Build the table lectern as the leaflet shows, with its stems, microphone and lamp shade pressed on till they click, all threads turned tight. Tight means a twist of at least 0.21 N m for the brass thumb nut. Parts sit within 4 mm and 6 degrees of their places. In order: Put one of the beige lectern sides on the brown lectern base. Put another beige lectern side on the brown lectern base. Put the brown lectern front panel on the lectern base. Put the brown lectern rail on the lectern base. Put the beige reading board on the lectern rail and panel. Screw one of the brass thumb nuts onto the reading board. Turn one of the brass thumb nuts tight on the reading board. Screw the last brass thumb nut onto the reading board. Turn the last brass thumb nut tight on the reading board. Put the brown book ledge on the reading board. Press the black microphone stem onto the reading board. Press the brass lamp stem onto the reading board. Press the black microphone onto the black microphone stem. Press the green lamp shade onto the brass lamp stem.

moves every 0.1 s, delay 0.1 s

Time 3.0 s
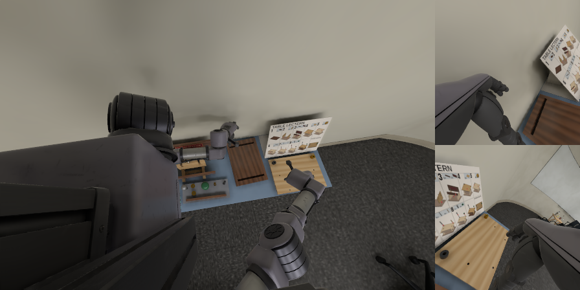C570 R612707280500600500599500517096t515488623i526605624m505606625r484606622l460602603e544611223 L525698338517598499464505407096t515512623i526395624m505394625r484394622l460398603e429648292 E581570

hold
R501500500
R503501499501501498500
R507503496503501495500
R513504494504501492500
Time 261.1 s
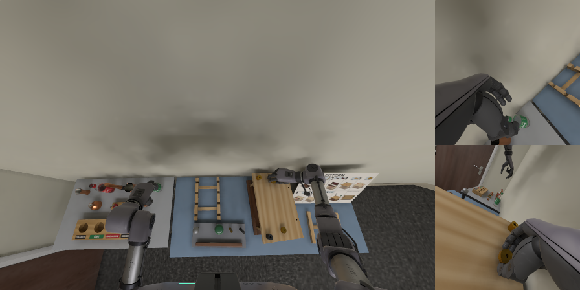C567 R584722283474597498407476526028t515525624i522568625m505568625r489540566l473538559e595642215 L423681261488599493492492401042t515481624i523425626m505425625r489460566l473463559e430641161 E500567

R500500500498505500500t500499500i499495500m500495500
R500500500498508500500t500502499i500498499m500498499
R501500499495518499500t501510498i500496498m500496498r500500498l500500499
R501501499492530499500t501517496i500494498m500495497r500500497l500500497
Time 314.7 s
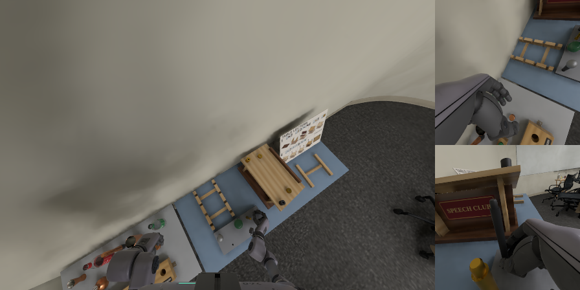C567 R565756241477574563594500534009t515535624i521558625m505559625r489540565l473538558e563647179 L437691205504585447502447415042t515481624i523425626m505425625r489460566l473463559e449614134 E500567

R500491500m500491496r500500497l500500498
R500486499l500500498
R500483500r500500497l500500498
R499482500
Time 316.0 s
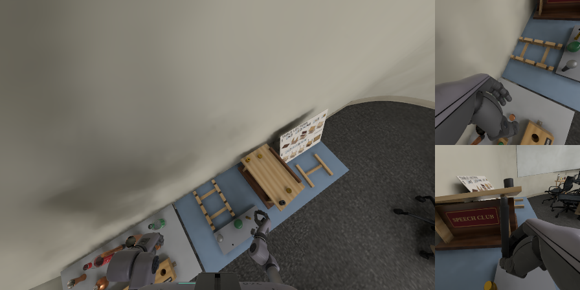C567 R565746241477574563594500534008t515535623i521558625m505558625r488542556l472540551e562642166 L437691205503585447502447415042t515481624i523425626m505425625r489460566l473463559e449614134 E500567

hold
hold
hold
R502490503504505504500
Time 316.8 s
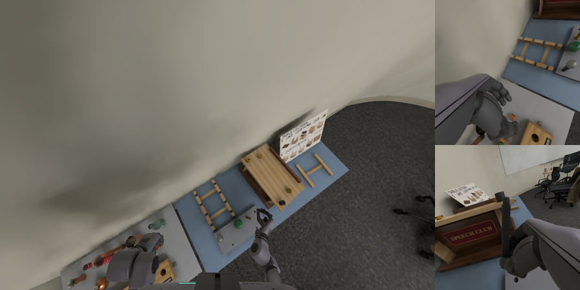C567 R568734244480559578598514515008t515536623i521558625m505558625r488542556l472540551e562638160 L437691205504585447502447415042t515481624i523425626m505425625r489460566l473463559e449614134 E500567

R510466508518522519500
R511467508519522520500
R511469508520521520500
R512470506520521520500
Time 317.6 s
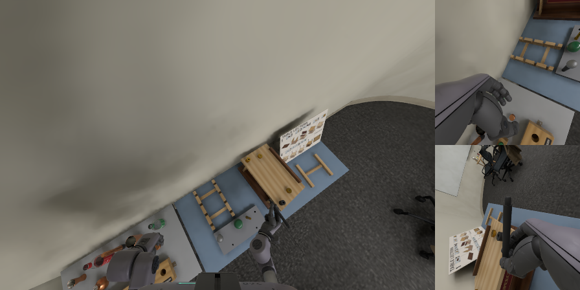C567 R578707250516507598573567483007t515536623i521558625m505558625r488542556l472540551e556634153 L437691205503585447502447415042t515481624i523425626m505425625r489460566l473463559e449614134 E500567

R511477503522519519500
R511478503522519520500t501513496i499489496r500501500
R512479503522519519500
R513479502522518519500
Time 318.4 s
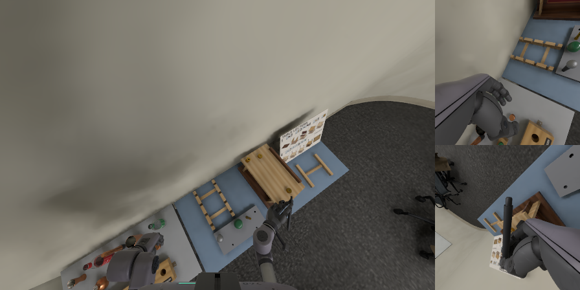C567 R593686252574474562517596520007t515535624i521558625m505557625r488543556l472540551e552633153 L437691205504585447502447415042t515481624i523425626m505425625r489460566l473463559e449614134 E500567

R513484503524516518500
R512485503524516519500
R512486503525516519500
R510487503525516518500
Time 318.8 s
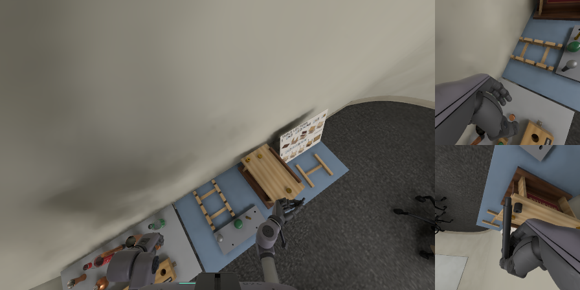C567 R599680252593481532499585552007t515535624i521558625m505557625r488543556l472540551e551634154 L437691205504585447502447415042t515481624i523425626m505425625r489460566l473463559e449614134 E500567

R509489503525516518500
R508490503525516519500
R507491503524516518500
R506493503524516518500
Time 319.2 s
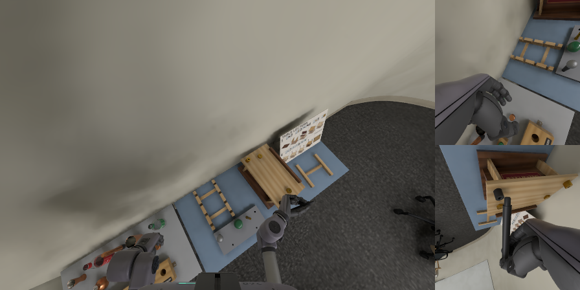C567 R603676252600501505495560580007t515535624i521558625m505557625r488543556l472540551e551636156 L437691205504585447502447415042t515481624i523425626m505425625r489460566l473463559e449614134 E500567

R505494502525516519500
R503496501524516518500
R502497501524517518500
R501498502524517519500
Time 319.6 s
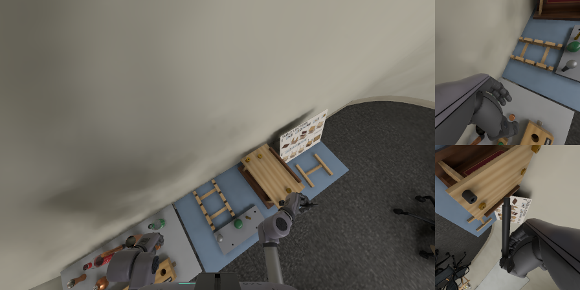C567 R604676252594530486506526596007t515535624i521558625m505557625r488543556l472540551e551637158 L437691205503585447502447415042t515481624i523425626m505425625r489460566l473463559e449614134 E500567

R500500502523517519500
R499501501522518518500
R498502501523519519500
R497503500523519519500
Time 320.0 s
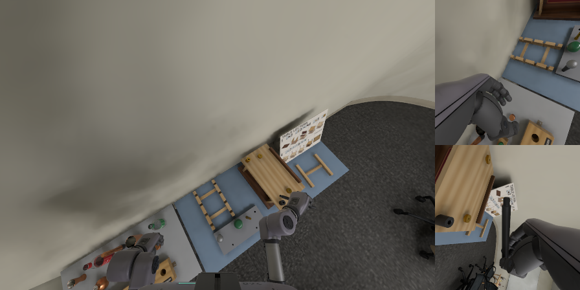C567 R604677252579557479525501597007t515535624i521557625m505557625r488543556l472540551e551638159 L437691205503585447502447415042t515481624i523425626m505425625r489460566l473463559e449614134 E500567

R496504500522519518500
R494505501521519518500
R494506501521520519500
R494506501521521518500
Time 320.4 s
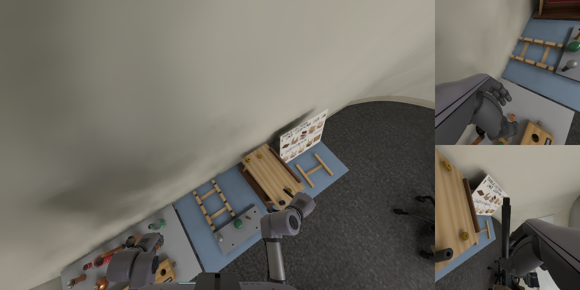C567 R600680252550585485558480579007t515535624i521557625m505557625r488543556l472540551e552638160 L437691205503585447502447415042t515481624i523425626m505425625r489460566l473463559e449614134 E500567

R494507501521521518500
R495507501521522518500
R498507502521522518500
R500507503521522517500
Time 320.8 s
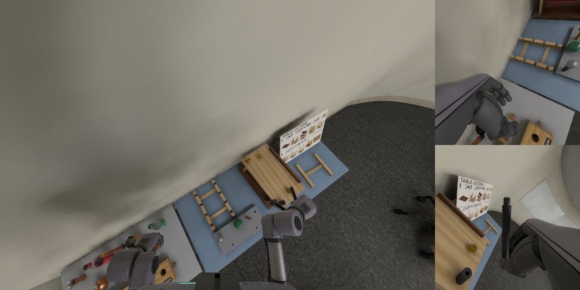C567 R597683253526597499582479553007t515535624i521557625m505557625r488543556l472540551e552638160 L437691205504585447502447415042t515481624i523425626m505425625r489460566l473463559e449614134 E500567

R500508503520522517500
R501510503520523517500
R501513504519523517500
R501519503519524517500
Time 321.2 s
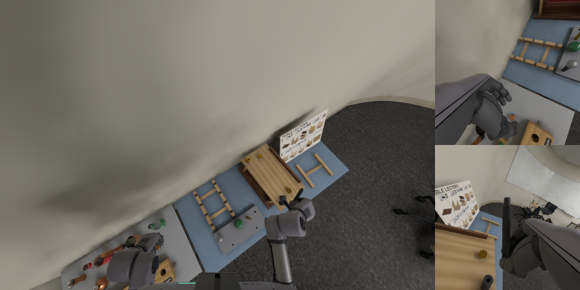C567 R597688256505597524598491518007t515535624i521557625m505557625r488543556l472540551e557638159 L437691205504585447502447415042t515481624i523425626m505425625r489460566l473463559e449614134 E500567

R500524502517522515500
R499523499511514510500
R498518498505506505500
R498512498
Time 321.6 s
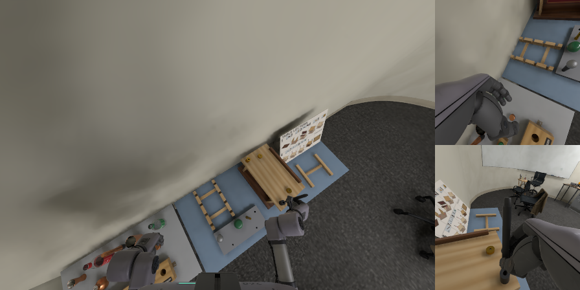C567 R596697257495590544599509492007t515535624i521557625m505557625r488543556l472540551e560638158 L437691205503585447502447415042t515481624i523425626m505425625r489460566l473463559e449614134 E500567

R497509499
R498505499
hold
hold
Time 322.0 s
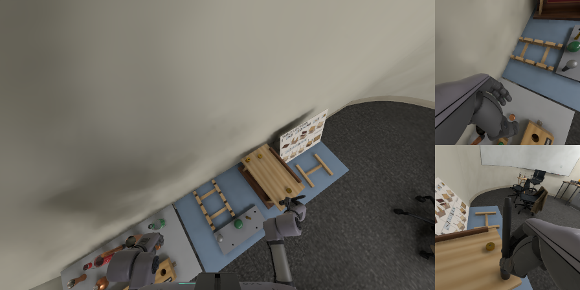C567 R595700256495590544599509492007t515535624i521557625m505557625r488543556l472540551e559638159 L437691205503585447502447415042t515481624i523425626m505425625r489460566l473463559e449614134 E500567

hold
R501500500499500501500
R501501500497501502500
R501503500
R499504500
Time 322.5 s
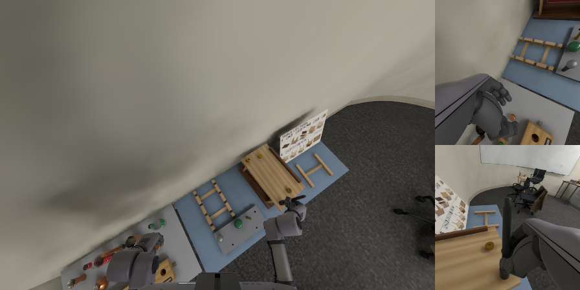C567 R595700256494591542599510491007t515535624i521557625m505557625r488543556l472540551e560638159 L437691205504585447502447415042t515481624i523425626m505425625r489460566l473463559e449614134 E500567

R499505499
R499506499
hold
hold
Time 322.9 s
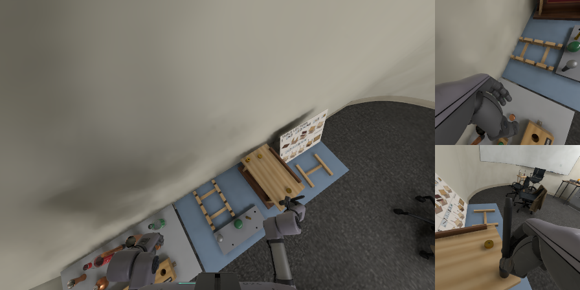C567 R595703256494591541599511491007t515535624i521557625m505557625r488543556l472540551e560638160 L437691205503585447502447415042t515481624i523425626m505425625r489460566l473463559e449614134 E500567

R499500500
hold
Rt503519493i499488495m500491496
R499503500t505533484i498480491m500484492r500499501l500499501
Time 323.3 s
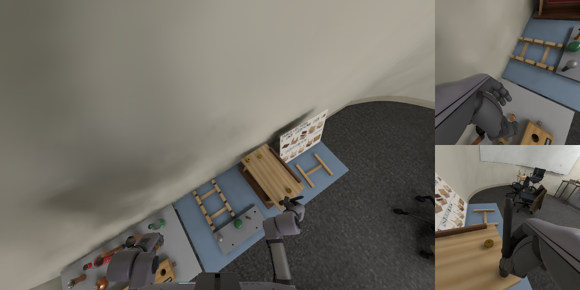C567 R595703256494591541599510491008t515535624i521557625m505557625r488543556l472540551e560638160 L437691205503585447502447415042t515481624i523425626m505425625r489460566l473463559e449614134 E500567

R499506499t507543475i498475487m500479488
R498507499m500479487
R498506500i498474486m500477486r500500499l500501499
R498507499
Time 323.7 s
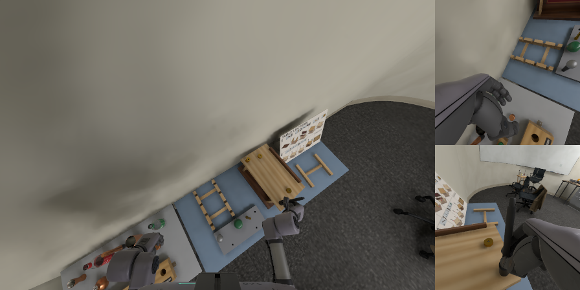C567 R595705256495591541599510491006t514537623i521557625m505557625r488542557l472540552e559638160 L437691205504585447502447415042t515481624i523425626m505425625r489460566l473463559e449614134 E500567

R498508498
R497508497499500501500
R497508497
R497510496
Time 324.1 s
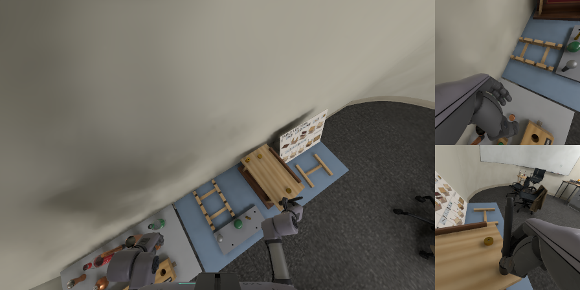C567 R594706255495591541599510491006t514536623i521557625m505557624r488543556l472541551e559639160 L437691205504585447501447415042t515481624i523425626m505425625r489460566l473463559e449614134 E500567

R497511495499501502500
R496513495t507543473i498476488
R496514494
R496514494498501501500
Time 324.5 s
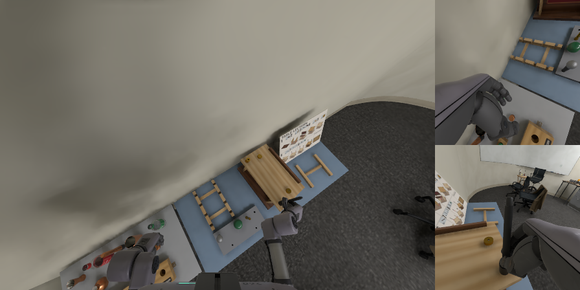C567 R594706255494591541599510491006t515536624i521556625m505556624r488543556l472541551e558639160 L437691205504585447501447415042t515481624i523425626m505425625r489460566l473463559e449615134 E500567

R496515493
hold
R496515493
hold
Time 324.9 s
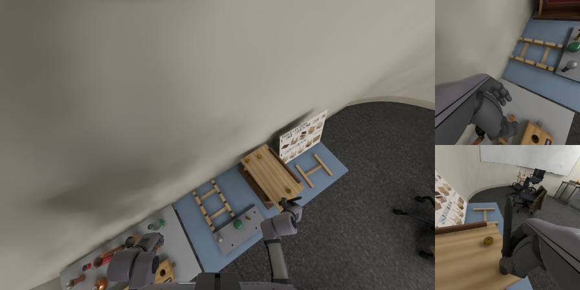C567 R594706255495591541599509491006t515536623i521556625m505556623r488543556l472541551e558639160 L438691205504585447501447415042t515481624i523425626m505425625r489460566l473463559e449615134 E500567

hold
R497511495499501502500
R498506497
R498503498500500501500
R499501499
R500499500
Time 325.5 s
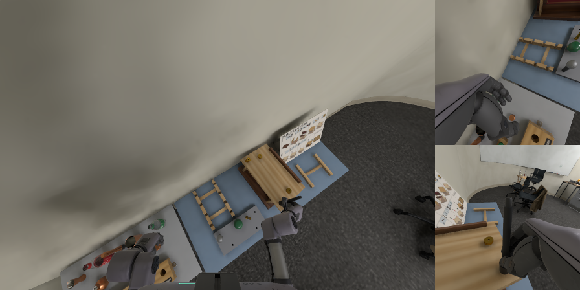C567 R594706255495591541599510491006t515536623i521557625m505557624r488543556l472541551e558639160 L437691205504585447501447415042t515481624i523425626m505425625r489460566l473463559e449614134 E500567

R500497501501500501500
hold
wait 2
R500499500t503524490i499487495m500488494
R500500500t501500500i500499500m500499500
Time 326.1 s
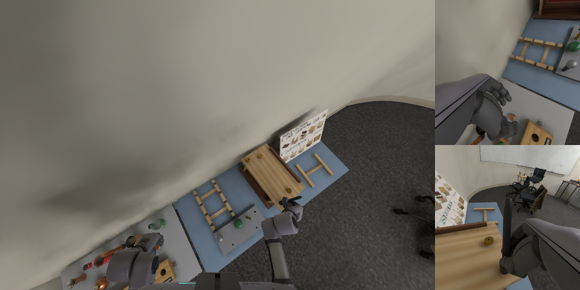C567 R594706256494591541599510491006t514536623i521557625m505557624r488543556l472541551e559639160 L437690205503585447502447415042t515481624i523425626m505425625r489460566l473463559e449614134 E500567

R500500500500500501500t500499500i500501500m500501500
hold
R500500500t500500499i500500499m500501500
R500499499i500501500m500501500
R501495498t500496500i500505500m500505500r500500501
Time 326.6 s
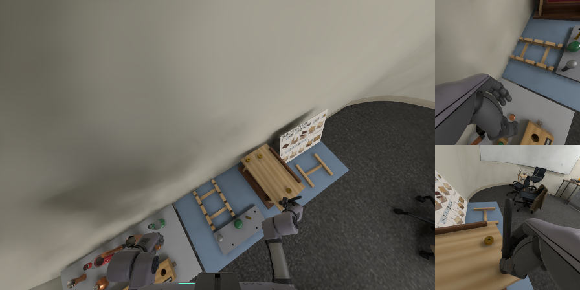C567 R594706255494591541599511491010t514534623i522559625m505558625r488543556l472541551e559639160 L437691205503585447502447415042t515481624i523425626m505425625r489460566l473463559e449614134 E500567

R501490497t500491500i501509499m500511500r500498505l500498504
R501487494t500489501i501512499m500512500r500499505l500499504
R501484492i501508500r500499505l500499504
R500474489497497501500m500503501r500499506l500499505
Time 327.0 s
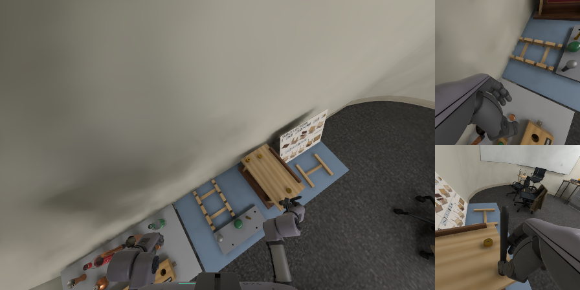C567 R594701254494591541599511491030t514525624i523569625m505569625r488541560l472539554e559636157 L437691205504585447502447415042t515481624i523425626m505425625r489460566l473463559e449614134 E500567

R498466487494493504500
R494466488489486508500t501500500i500499500l500499504
R488472491485479512500l500499502
R482480493484474514500r500500501
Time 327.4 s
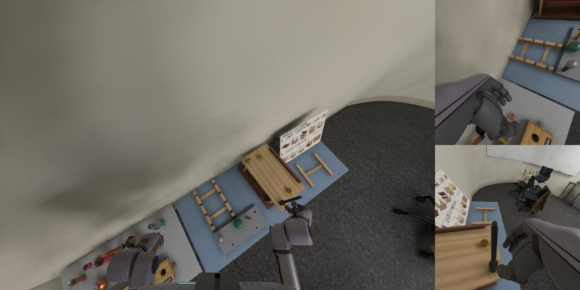C567 R592688248481594529598519504034t515522624i523571625m505571626r489540565l473538559e568632152 L437691205504585447502447415042t515481624i523425626m505425625r489460566l473463559e449614134 E500567

R480488492486472515500
R480493491488471516500
R481497490490471516500
R481501489492471517500
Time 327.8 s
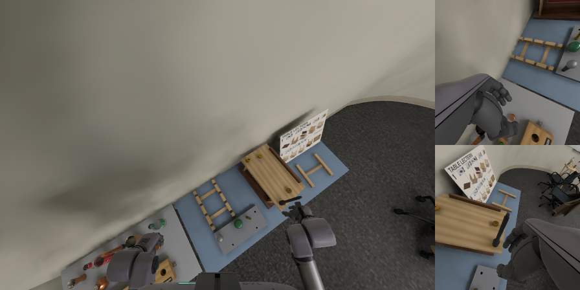C567 R584683244458591501586539532033t515523624i523571625m505571626r489540566l473537560e584628152 L437691205504585447501447415042t515481624i523425626m505425625r489460566l473463559e449614134 E500567

R480504489495471518500
R480508488498471519500
R479513488501472520500
R481519489505474520500
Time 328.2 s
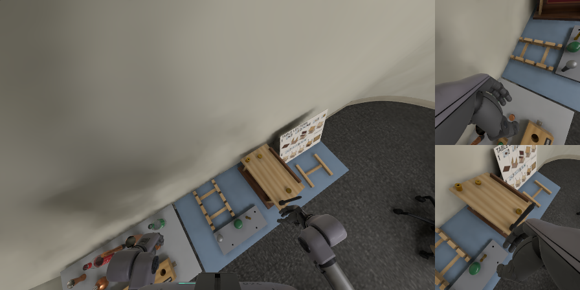C567 R574684237441575470548562562033t515523624i523571625m505571626r489540566l473537560e611614158 L437691205504585447501447415042t515481624i523425626m505425625r489460566l473463559e449614134 E500567

R483523491509476519500
R486526493512480517500
R488530495514483515500
R490534497516487512500
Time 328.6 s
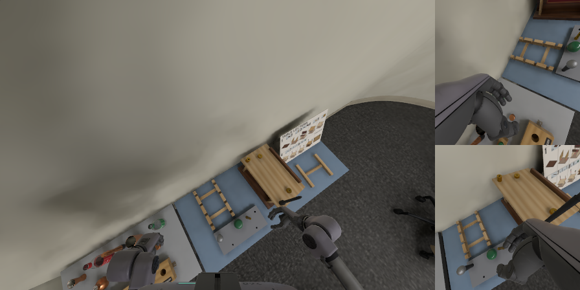C567 R566694233436564458507560580033t515523624i523571625m505571626r489540566l473537560e610617159 L437691205503585447502447415042t515481624i523425626m505425625r489460566l473463559e449614134 E500567

R491535498517490510500
R493537499518492507500
R494540500518493505500
R495542500517495503500
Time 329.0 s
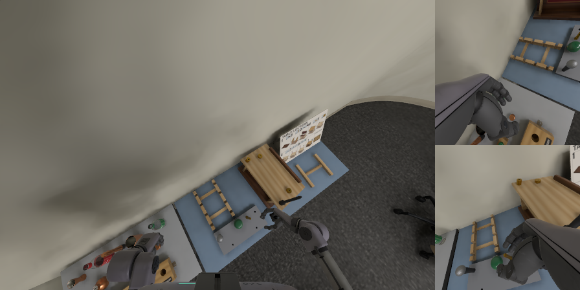C567 R563707232433564463488540591033t515523624i523571625m505571626r489540566l473537560e603623159 L437691205503585447502447415042t515481624i523425626m505425625r489460566l473463559e449614134 E500567

R497544502517497502500
R498545502516498500500
R499546502515499499500
R500543502512499498500
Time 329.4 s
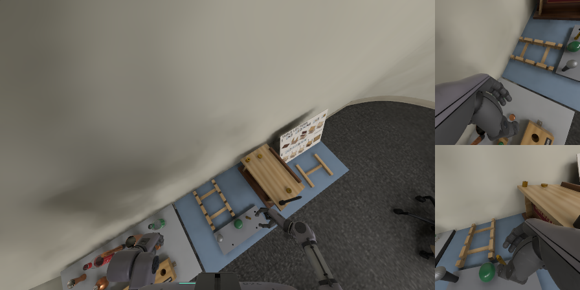C567 R561726233432569476482516597033t515523624i523571625m505571626r489540566l473537560e594633165 L437691205503585447502447415042t515481624i523425626m505425625r489460566l473463559e449614134 E500567

R501539502510500497500
R500533502508501497500
R499525501505501498500
R500513500
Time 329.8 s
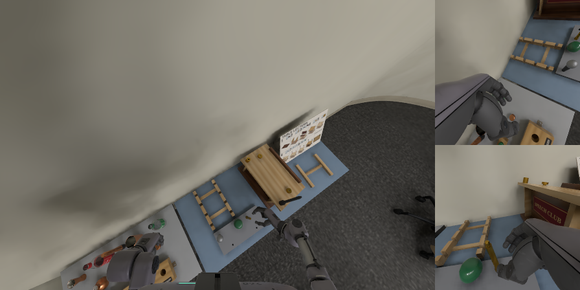C567 R560744235433574488483501599033t515523624i523571625m505571626r489540566l473537560e587642178 L437691205503585447502447415042t515481624i523425626m505425625r489460566l473463559e449614134 E500567

R501505500501499499500
hold
hold
R494506499
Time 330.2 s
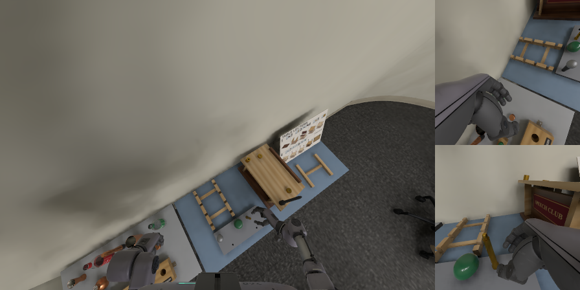C567 R560747235434574489483499598033t515523624i523571625m505571626r489540566l473537560e587642179 L437691205503585447502447415042t515481624i523425626m505425625r489460566l473463559e449614134 E500567

R489513498
R485515498
R487514498
R490511498
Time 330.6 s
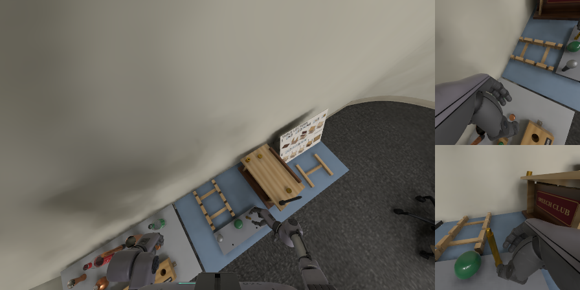C567 R556751234434574489483499598033t515523624i523571625m505571626r489540566l473537560e583644182 L437691205503585447502447415042t515481624i523425626m505425625r489460566l473463559e449614134 E500567

R492509499500499499500
R493508498
R494506499
hold
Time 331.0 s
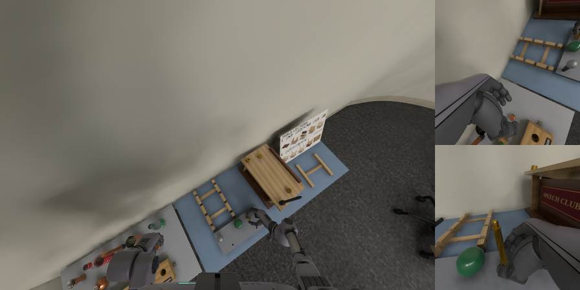C567 R552755234435575488482499598033t515523624i523571625m505571626r489540566l473537560e580647187 L437691205503585447502447415042t515481624i523425626m505425625r489460566l473463559e449614134 E500567

hold
hold
hold
Ri500499500m500498500
Rt500504500i500495500m500494500
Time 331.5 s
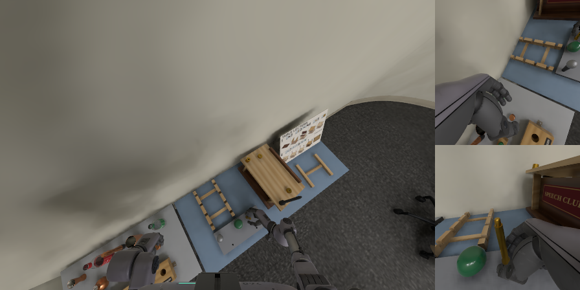C567 R552756234435575488482499598033t515523624i523571625m505570626r489540566l473537560e580647187 L437691205503585447502447415042t515481624i523425626m505425625r489460566l473463559e449614134 E500567

hold
Ri500495500m500494499
Rt500503501i500495500m500494500
Rt500503500i500495500m500495500
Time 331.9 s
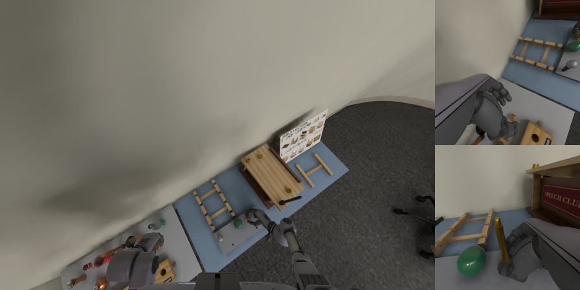C567 R552756234435575488482500598022t515527624i522565625m505563625r489540566l473537560e580647187 L437691205503585447502447415042t515481624i523425626m505425625r489460566l473463559e449614134 E500567

Rt500504500i500495500m500495500
Rt500505500i500495500m500494500
Ri500495500
Rt500504500i499495500m500500499
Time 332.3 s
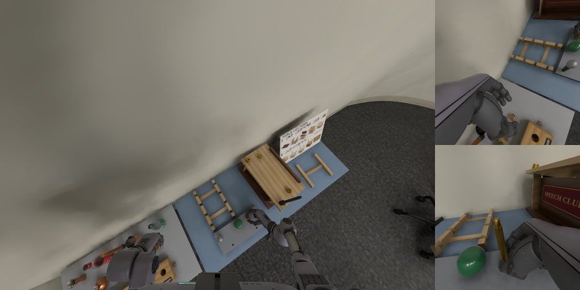C567 R552756234435575488482499598013t515531624i522560626m505558626r489540566l473537560e580647187 L437691205503585447502447415042t515481624i523425626m505425625r489460566l473463559e449614134 E500567

Rt500505500i500498500m500501499
Rt500503499i500498499m500496499
R500501499t501509497i500494498m500492498r500500498l500500498
Rt501514495i499490496m500489496r500500497
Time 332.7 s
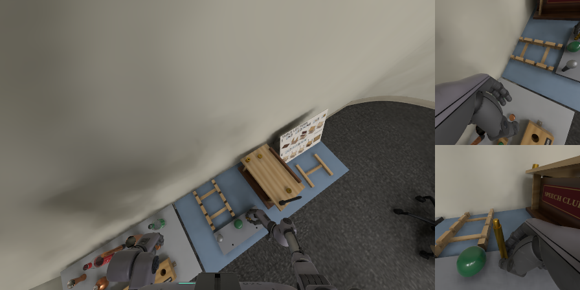C567 R552756234435575488482499598010t515533624i521558626m505558626r489540566l473537559e580647187 L437691205503585447502447415042t515481624i523425626m505425625r489460566l473463559e449614134 E500567

R499500499t501517494i499490496l500500497
R500496499499500500500r500500497
R500491499r500500497l500500498
R500486499t503516495m500490495l500500498
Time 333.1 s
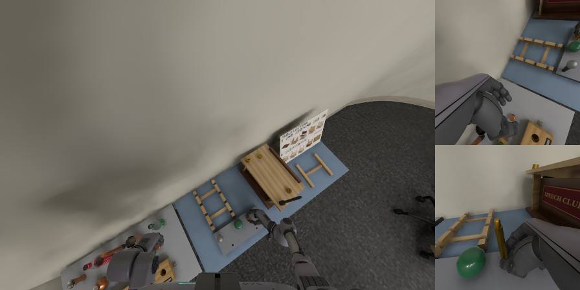C567 R552754234435575488482500598008t514534624i521557625m505557626r489540562l473537556e580646184 L437691205504585447502447415042t515481624i523425626m505425625r489460566l473463559e449614134 E500567

R499483500r500500497l500500498
R499482500
R500483500m500491496r500501497l500501498
R500490500
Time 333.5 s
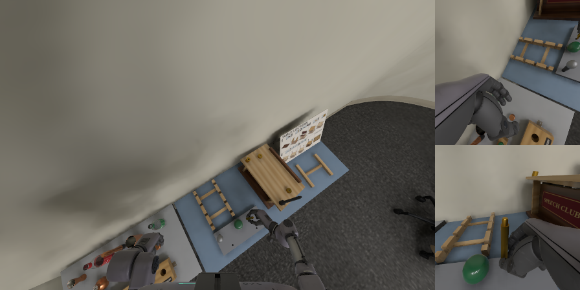C567 R552747233435575488482500598007t515534624i521557625m505555625r489540559l473538554e581643175 L437691205504585447502447415042t515481624i523425626m505425625r489460566l473463559e449614134 E500567

R500496501
Rt502516494m500494497r500501498l500501498
R500500500
hold
